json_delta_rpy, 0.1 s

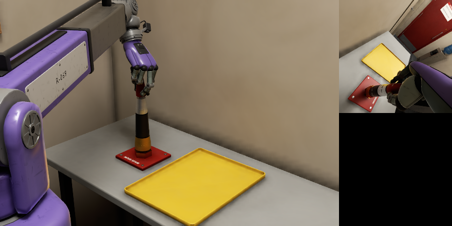R 605 387 1019, -14 12 -98, 8 -99 -14, 20, tips 16 27 122, 24 62 123, 6 63 123, -8 29 64, -17 31 57. Base. Camera -109 -682 1483, 56 73 -39, 79 -61 -1

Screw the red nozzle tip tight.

{"arm": {"position": {"x": 0.0, "y": -0.1, "z": -0.4}, "rotation": {"roll": 0.1, "pitch": -0.1, "yaw": 3.5}, "grip": 0.08, "thumb": {"thumb_x": 0.0, "thumb_y": -6.6, "thumb_z": 1.5}, "index": {"index_x": 0.5, "index_y": 3.5, "index_z": 0.5}, "middle": {"middle_x": 0.0, "middle_y": 3.1, "middle_z": 1.0}, "ring": {"ring_x": 0.1, "ring_y": 0.0, "ring_z": 1.3}}}
